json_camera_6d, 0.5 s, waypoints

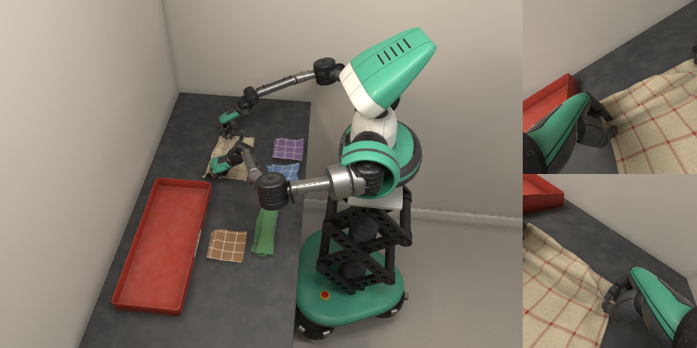R -146 -164 2006, 0 80 60, -100 -3 4, 0, tips 15 38 124, 17 53 124, 7 44 64, -10 42 57, -22 41 52. L -160 -3 1859, 4 55 84, 99 7 -9, 0, tips 16 -40 123, 17 -55 124, 7 -45 64, -10 -42 57, -22 -42 51. Base. Camera 2229, 0 -68 -74
{"right": {"position": [-0.146, -0.164, 2.006], "rotation": [-0.049, 0.600, -0.798, -0.999, -0.027, 0.042], "gripper": 0.000, "thumb": [0.015, 0.038, 0.124], "index": [0.017, 0.053, 0.124], "middle": [0.007, 0.044, 0.064], "ring": [-0.010, 0.042, 0.057], "little": [-0.022, 0.041, 0.052]}, "left": {"position": [-0.160, -0.003, 1.859], "rotation": [0.103, -0.836, 0.539, 0.994, 0.066, -0.088], "gripper": 0.000, "thumb": [0.016, -0.040, 0.123], "index": [0.017, -0.055, 0.124], "middle": [0.007, -0.045, 0.064], "ring": [-0.010, -0.042, 0.057], "little": [-0.022, -0.042, 0.051]}, "base": [0.000, 0.000, 0.000]}

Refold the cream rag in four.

{"right": {"position": [-0.139, -0.166, 2.004], "rotation": [-0.050, 0.602, -0.797, -0.999, -0.026, 0.043], "gripper": 0.000, "thumb": [0.016, 0.049, 0.120], "index": [0.018, 0.044, 0.120], "middle": [0.007, 0.045, 0.063], "ring": [-0.010, 0.043, 0.057], "little": [-0.022, 0.042, 0.051]}, "left": {"position": [-0.154, -0.007, 1.854], "rotation": [0.116, -0.834, 0.539, 0.992, 0.075, -0.097], "gripper": 0.000, "thumb": [0.017, -0.050, 0.119], "index": [0.018, -0.045, 0.120], "middle": [0.007, -0.045, 0.064], "ring": [-0.010, -0.043, 0.056], "little": [-0.021, -0.042, 0.051]}, "base": [0.000, 0.000, 0.000]}
